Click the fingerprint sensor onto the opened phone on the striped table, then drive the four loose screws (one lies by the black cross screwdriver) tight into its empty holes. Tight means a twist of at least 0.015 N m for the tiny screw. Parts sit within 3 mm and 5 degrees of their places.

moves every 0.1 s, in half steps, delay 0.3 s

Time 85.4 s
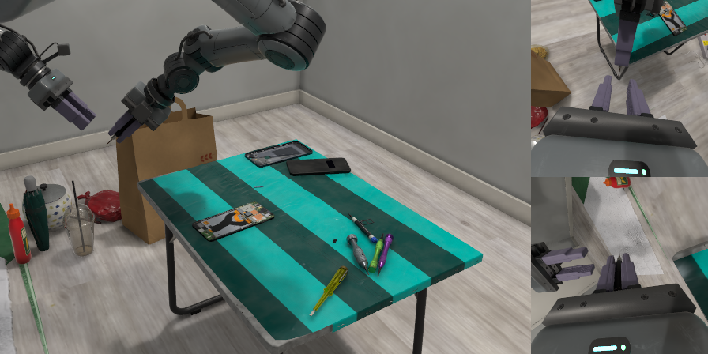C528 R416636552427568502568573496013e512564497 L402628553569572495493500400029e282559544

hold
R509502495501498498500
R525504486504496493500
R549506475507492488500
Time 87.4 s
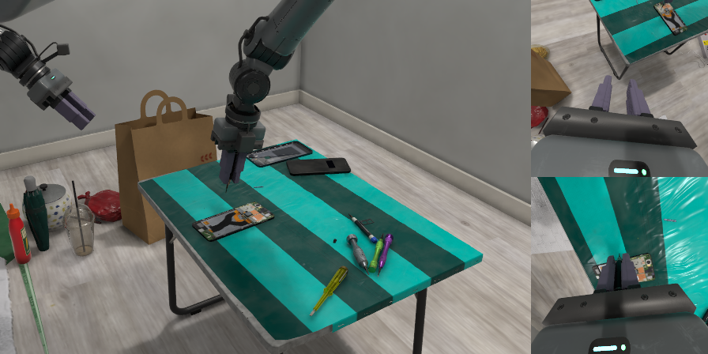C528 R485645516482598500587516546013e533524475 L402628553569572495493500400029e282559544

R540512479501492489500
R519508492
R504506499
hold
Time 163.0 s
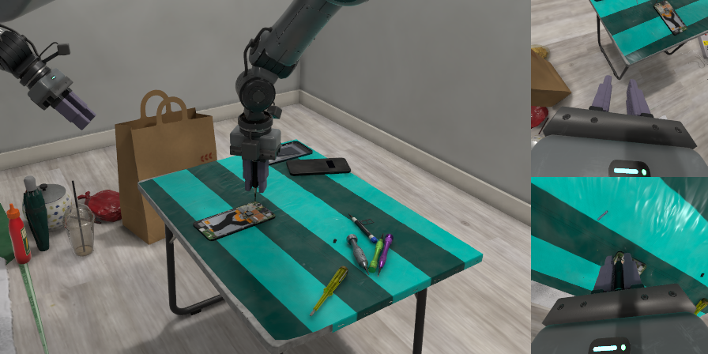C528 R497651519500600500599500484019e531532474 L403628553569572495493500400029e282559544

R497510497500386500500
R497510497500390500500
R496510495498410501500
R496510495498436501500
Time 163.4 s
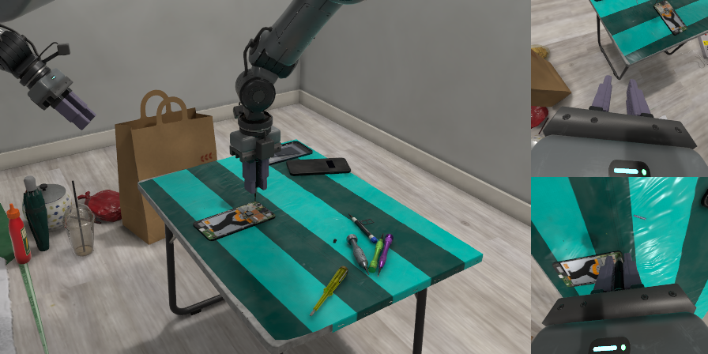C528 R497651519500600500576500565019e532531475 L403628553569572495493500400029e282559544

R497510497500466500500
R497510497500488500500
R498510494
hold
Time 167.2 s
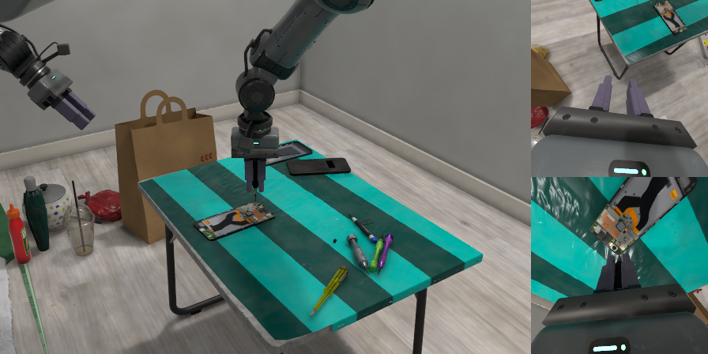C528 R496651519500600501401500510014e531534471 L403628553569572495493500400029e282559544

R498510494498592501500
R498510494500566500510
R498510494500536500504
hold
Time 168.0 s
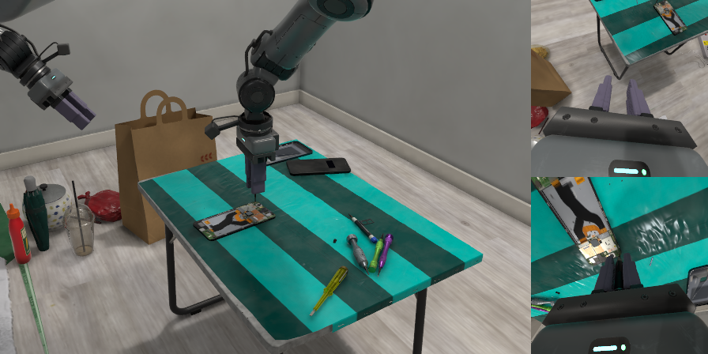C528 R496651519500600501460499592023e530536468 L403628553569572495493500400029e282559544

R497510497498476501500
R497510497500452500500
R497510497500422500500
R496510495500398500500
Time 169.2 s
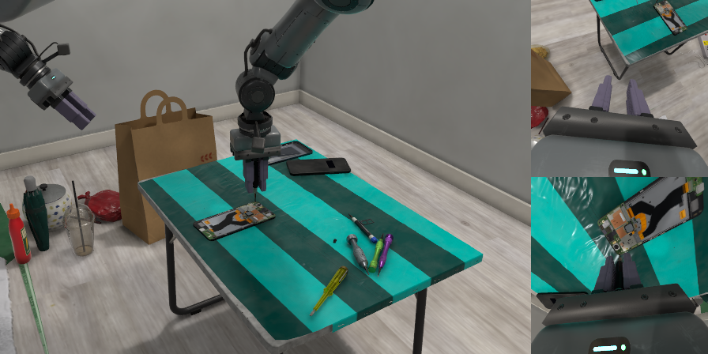C528 R496651519500600500407500462018e531534471 L403628553569572495493500400029e282559544

R496510495498386501500
R497510497500386500500
R497510497500386500500
R496510495500386500500
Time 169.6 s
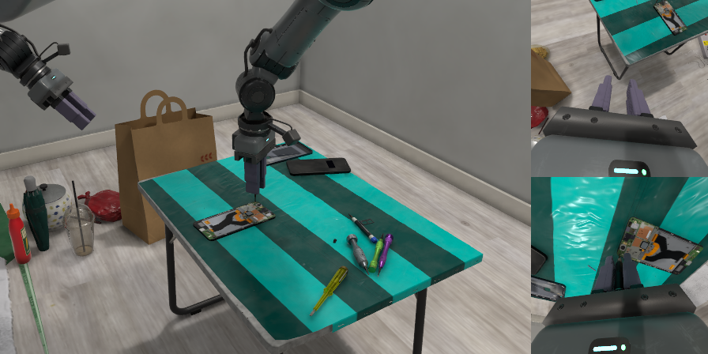C528 R496651519500600500469500405018e531533472 L403628553569572495493500400029e282559544

R496510495498386501500
R496510495498386501500
R496510495500386500500
R496510495500386500500
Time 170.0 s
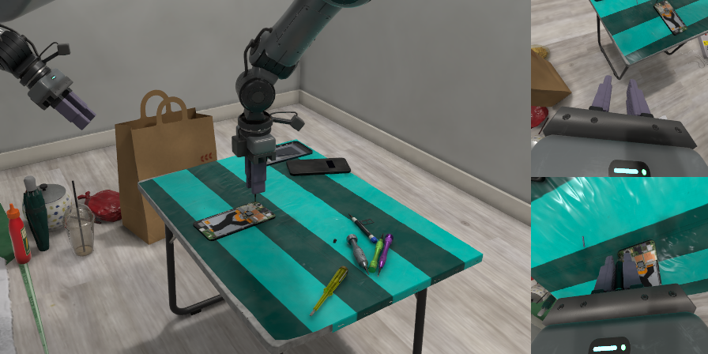C528 R496651519500600500552500415018e531532473 L403628553569572495493500400029e282559544

R496510495500384500500
R496510495500384500500
R496510495500386500500
R497510497498386501500
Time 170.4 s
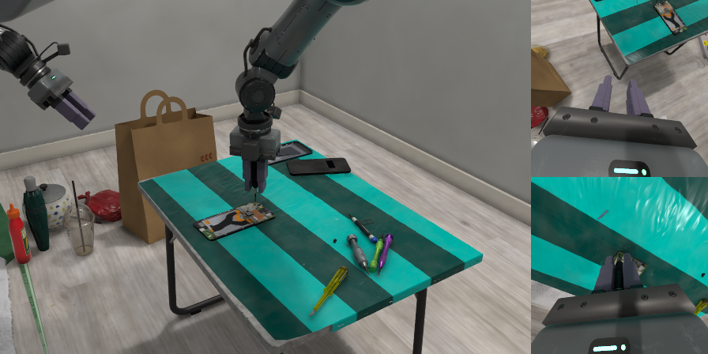C528 R496651519500600500599500484018e532532474 L403628553569572495493500400029e282559544

R499510496498386501500
R499510496500390500500
R496510495500410500500
R496510495500436500500
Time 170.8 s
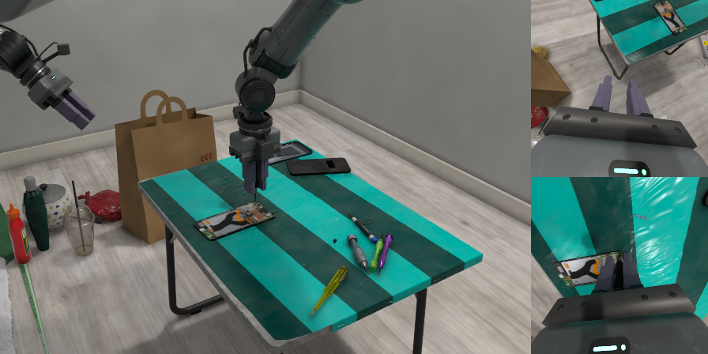C528 R496651519500600500576500566018e532531475 L403628553569572495493500400029e282559544

R497510497500466500500
R499510496498488501500
hold
hold
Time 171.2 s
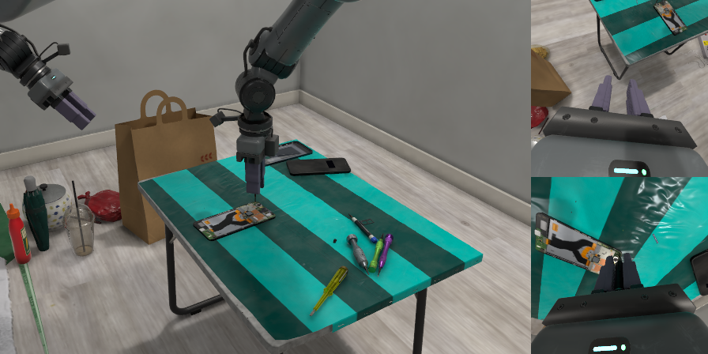C528 R496651519500600501526499597018e532531475 L403628553569572495493500400029e282559544

hold
R496510495500500500483
hold
hold
hold
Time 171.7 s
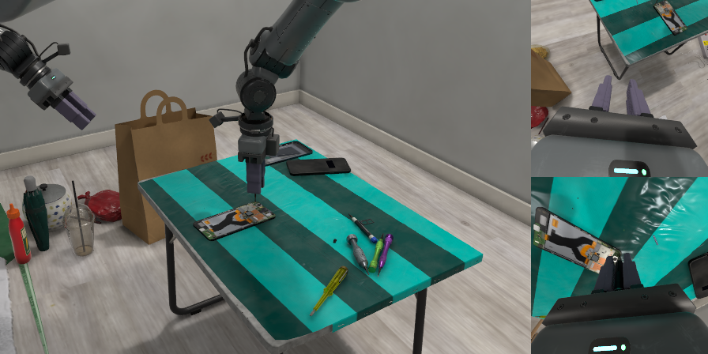C528 R497651519500600500524500597018e532531475 L403628553569572495493500400029e282559544

hold
hold
R496510495499504498500
R497510497499524498500
R499510496498548501500
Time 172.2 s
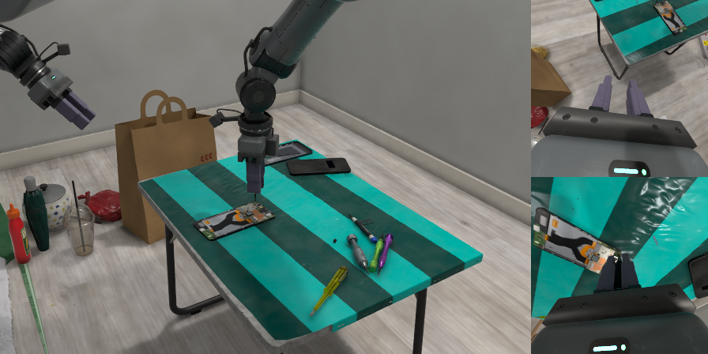C528 R496651519500600501524500597013e532531475 L403628553569572495493500400029e282559544

R499510496499578502500
R499510496500602500500
R499510496500612500500
R499510496500616500500
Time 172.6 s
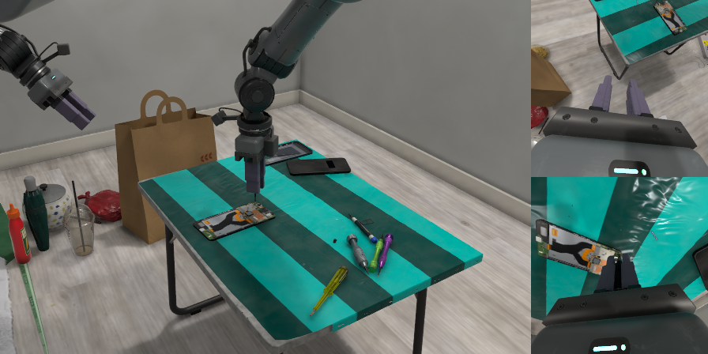C528 R496651519500600500541500591013e532531475 L403628553569572495493500400029e282559544

R499510496500616500500
R499510496498614499500
R499510496498614499500
R499510496500614500500
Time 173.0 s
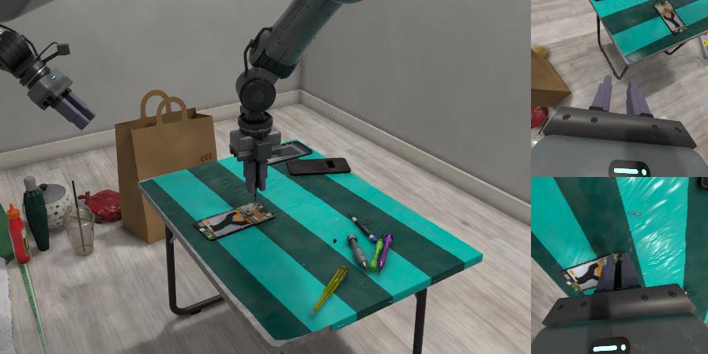C528 R496651519500600501595500532013e532531475 L402628553569572495493500400029e282559544

R499510496500614500500
R499510496500614500500
R499510496499614498500
R499510496498614501500
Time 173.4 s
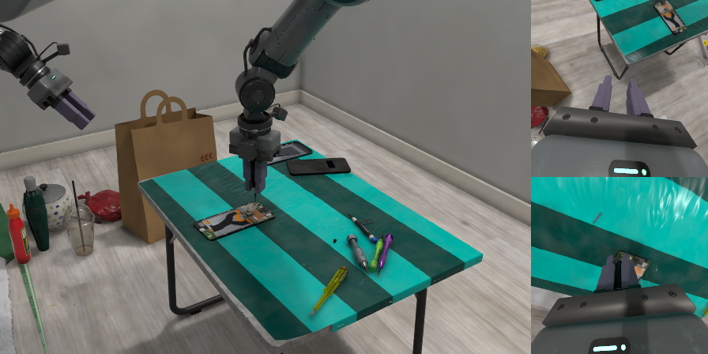C528 R496651519500600500586500449013e531532474 L402628553569572495493500400029e282559544

R501510496498614501500
R498510494498616501500
R498510494499616498500
R498510494500614500500
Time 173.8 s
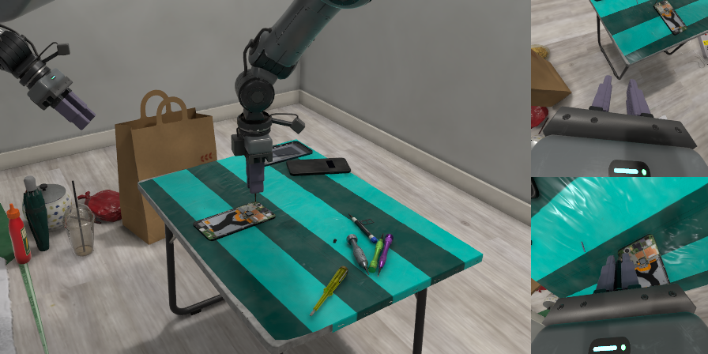C528 R496651519500600500517500401013e531533473 L402628553569572495493500400029e282559544

R498510494498614501500
R498510494498614501500
R498510494498614501500
R498510494500614500500
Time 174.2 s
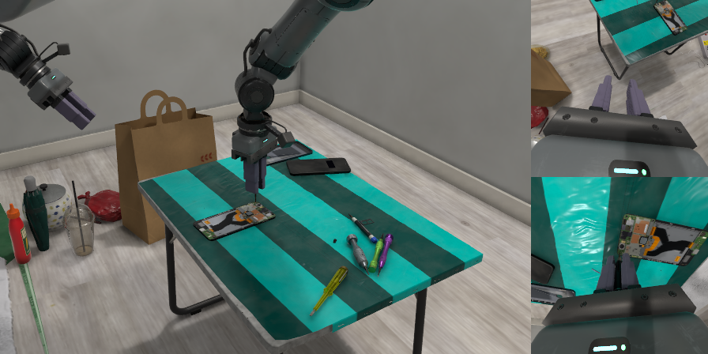C528 R496651519500600501435501424013e531533472 L403628553569572495493500400029e282559544

R498510494500614500500
R498510494498614501500
R498510494498614501500
R498510494500610500500
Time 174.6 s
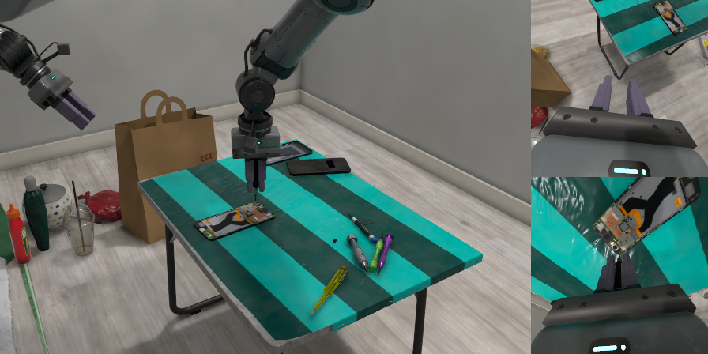C528 R496651519500600501400500500013e530535471 L403628553569572495493500400029e282559544

R498510494500590500500e497508497
R498510494498566501510
R498510494498536501505
hold
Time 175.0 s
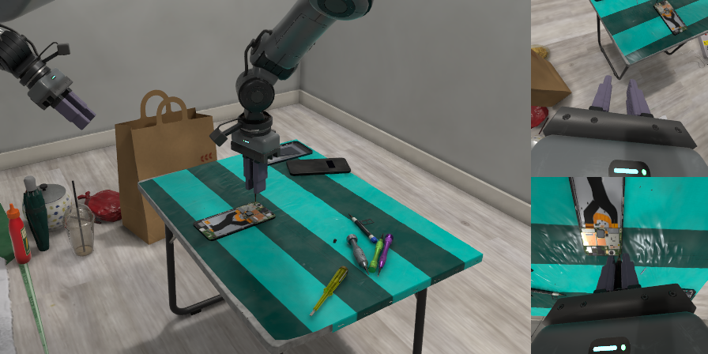C528 R496651519500600500434500575013e530536469 L402628553569572495493500400029e282559544

hold
R497510497500496500500
R495510497500476500500
R497510497500450500500
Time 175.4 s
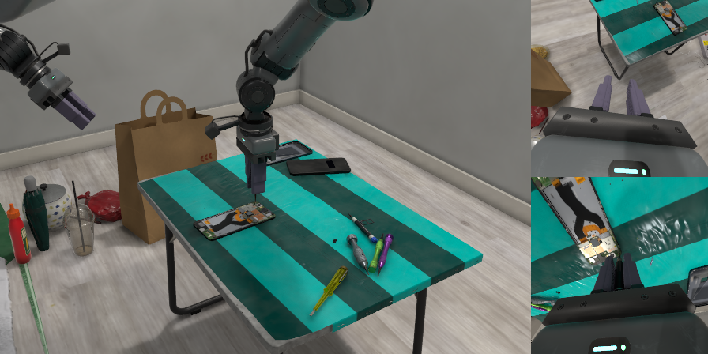C528 R497651519500600500460500592023e530536469 L403628553569572495493500400029e282559544

R497510497500422500500
R496510495498398501500
R496510495498388501500
R497510497500386500500
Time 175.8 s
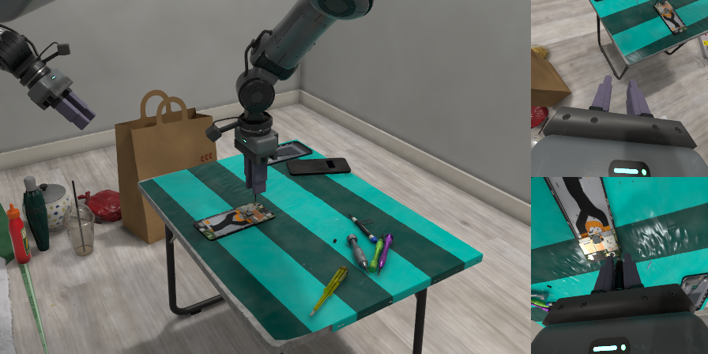C528 R497651519500600501443500582018e530536469 L403628553569572495493500400029e282559544

R497510497500386500500
R496510495500386500500
R496510495498386501500
R496510495498386501500
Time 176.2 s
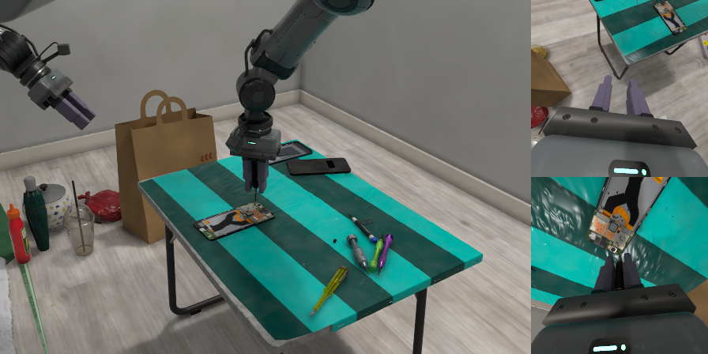C528 R497651519500600500401500516018e531535471 L403628553569572495493500400029e282559544

R496510495500386500500
R496510495500386500500
R496510495500386500500
R496510495500386500500
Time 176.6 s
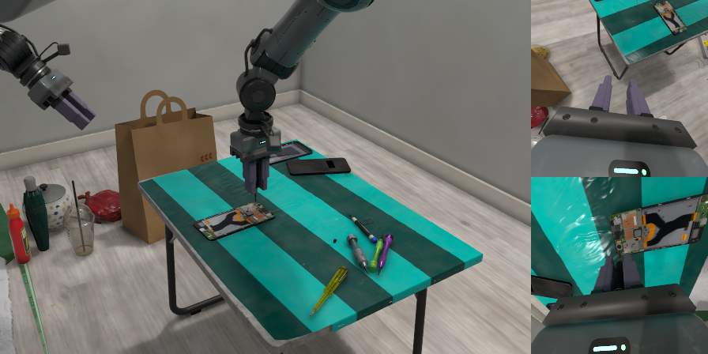C528 R497651519500600500424500435018e531534472 L403628553569572495493500400029e282559544

R496510495498386501500
R497510497498384501500
R497510497500384500500
R496510495500386500500
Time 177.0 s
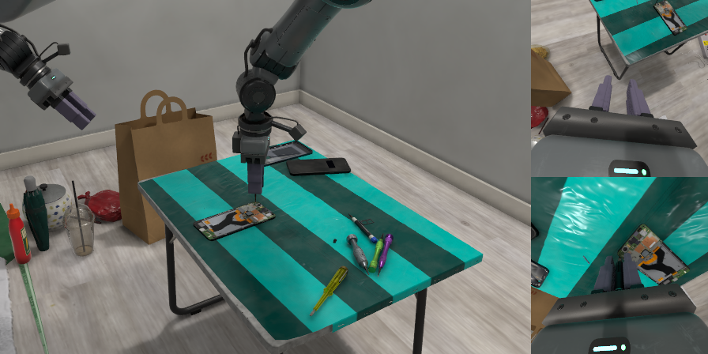C528 R497651519500600501500501400018e531532473 L403628553569572495493500400029e282559544

R496510493500388500500
R496510495500386500500
R497510497500384500500
R497510497500386500500
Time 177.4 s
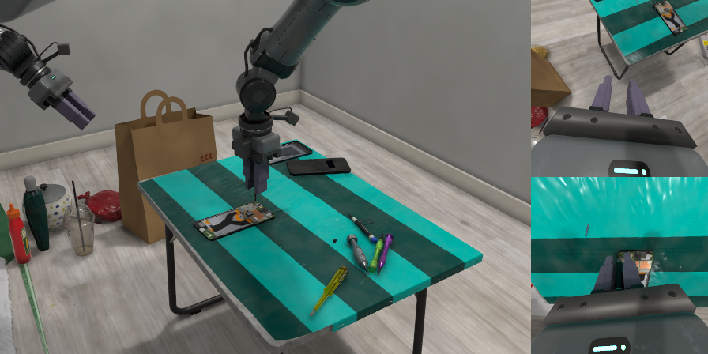C528 R497651519500600500577500436018e531532474 L403628553569572495493500400029e282559544

R497510497500386500500
R496510495498386499500
R496510495498386499500
R496510495500390500500
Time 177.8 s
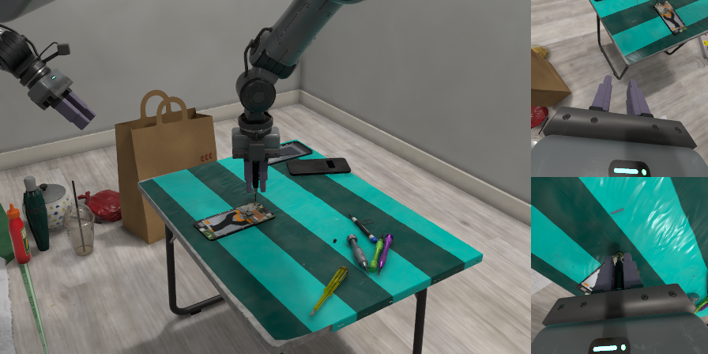C528 R497651519500600501599500517018e532531475 L403628553569572495493500400029e282559544

R499510496500410500500
R499510496498434501500
R498510494498464501500
hold
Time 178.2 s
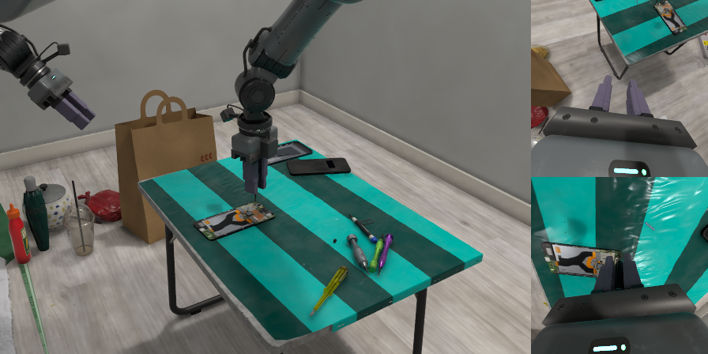C528 R496651519500600500552500585018e532531475 L403628553569572495493500400029e282559544

R497510497
hold
hold
R497510497500500500482
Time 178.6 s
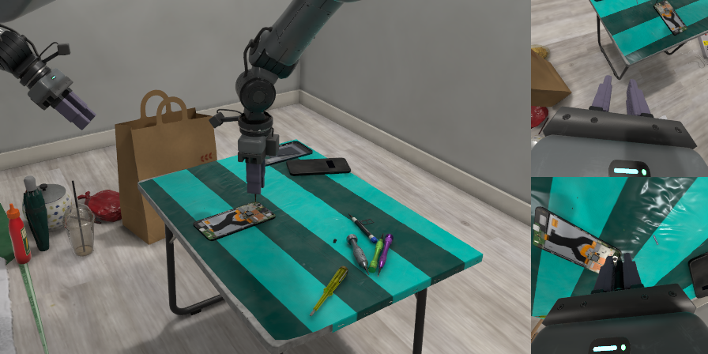C528 R497651519500600500524500597018e532531476 L403628553569572495493500400029e282559544

hold
hold
hold
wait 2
R499510496500504500500
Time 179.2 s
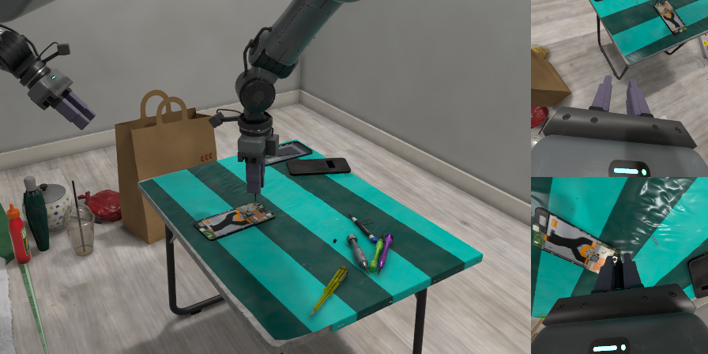C528 R496651519500600500524500597016e532531476 L403628553569572495493500400029e282559544

R497510497500524500500
R497510497498550501500
R497510497498578501500
R497510497500602500500
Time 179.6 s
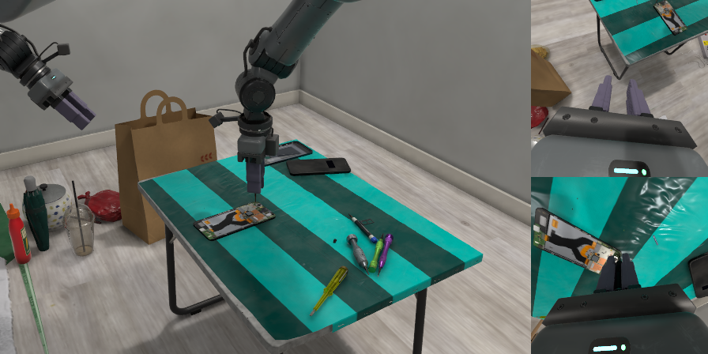C528 R496651519500600500525500597013e532531475 L403628553569572495493500400029e282559544

R497510497500612500500
R497510497500614500500
R497510497500614500500
R497510497500614500500
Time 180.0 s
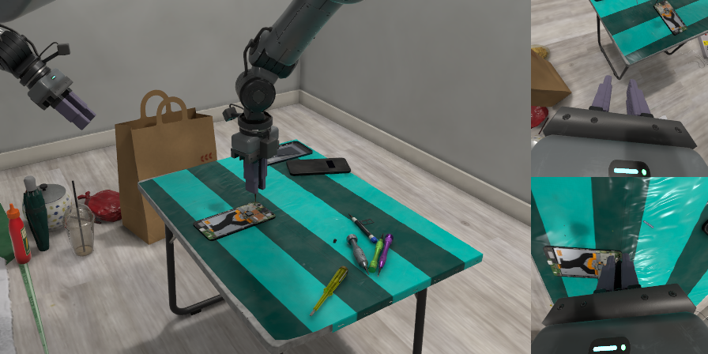C528 R496651519500600500573500569013e532531475 L403628553569572495493500400029e282559544

R499510496500614500500
R499510496500614500500
R499510496498614501500
R499510496498614501500
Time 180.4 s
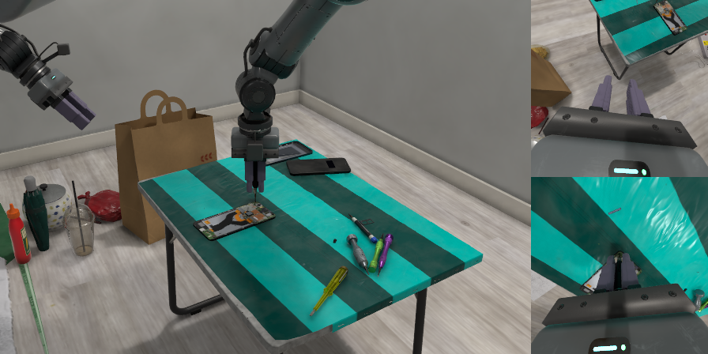C528 R496651519500600500599500489013e532532474 L403628553569572495493500400029e282559544

R499510496499616498500
R499510496499614498500
R499510496498614501500
R499510496498614501500
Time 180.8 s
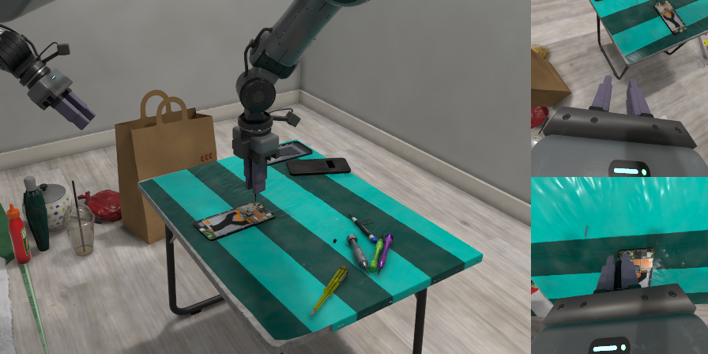C528 R496651519499600500557501417013e531532474 L402628553569572495493500400029e282559544

R498510494500614500500
R498510494500614500500
R498510494498614501500
R498510494498616501500
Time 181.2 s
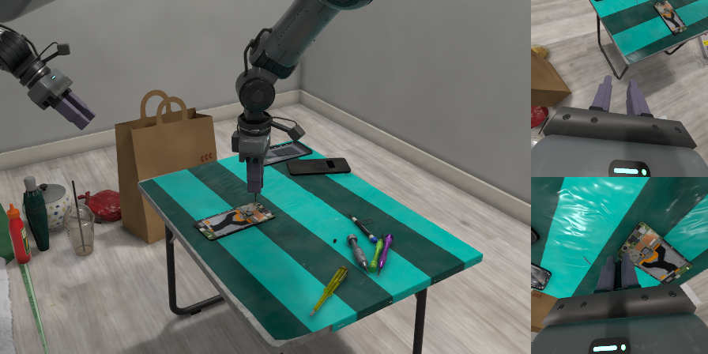C528 R496651519500600500474500404013e531533473 L403628553569572495493500400029e282559544

R498510494500614500500
R498510494500614500500
R496510495498614501500
R496510495498614501500
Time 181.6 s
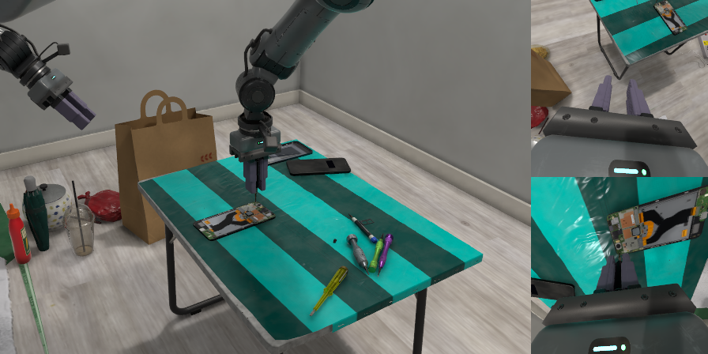C528 R496651519500600500409500458013e531534472 L403628553569572495493500400029e282559544

R496510495500616500500
R496510495501610502500
R496510495501590502500
R496510495498564501510
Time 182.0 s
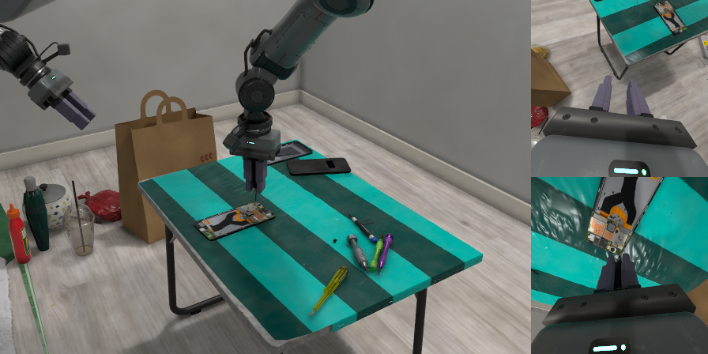C528 R496651519500600500409500542013e530536470 L403628553569572495493500400029e282559544

R497510497498536501505
hold
hold
R496510495500496500500
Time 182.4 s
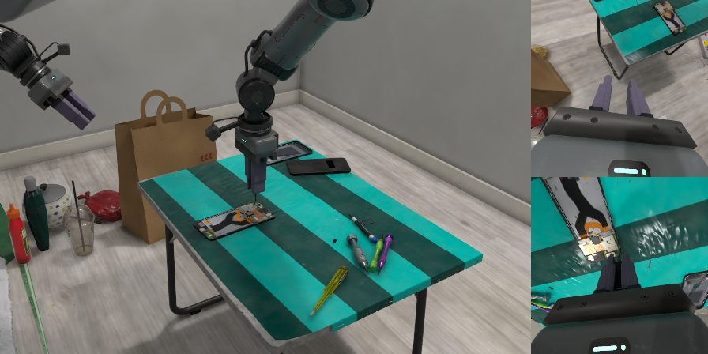C528 R497651519500600500455500589013e530537469 L403628553569572495493500400029e282559544

R496510495500476500500
R496510495498450501500
R497510497498422501500
R497510497500398500500
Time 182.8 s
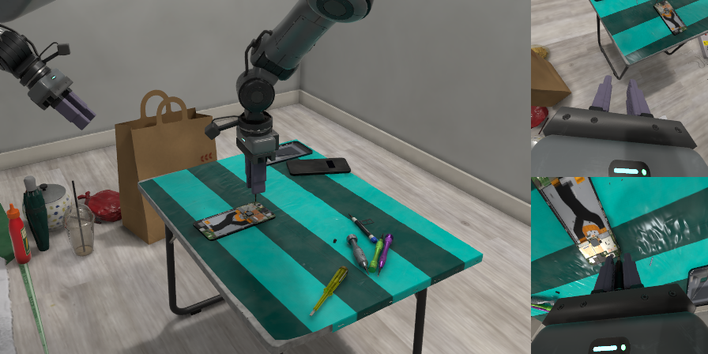C528 R496651519500600500459500591018e530537468 L403628553569572495493500400029e282559544

R496510495500388500500
R496510495498386501500
R496510495498386501500
R497510497500386500500
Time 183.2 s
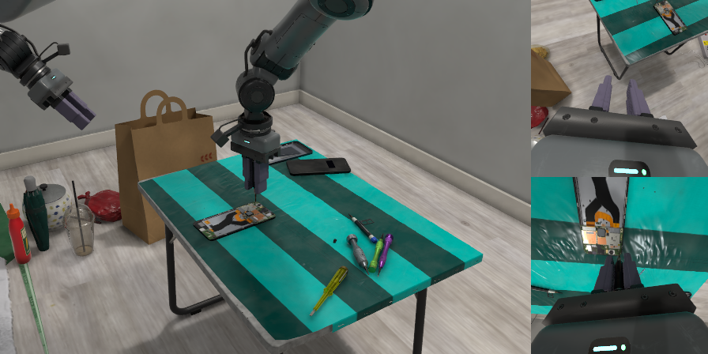C528 R496651519500600500417500556018e530536470 L403628553569572495493500400029e282559544

R497510497500386500500
R496510495500386500500
R496510495498386501500
R497510497498386501500
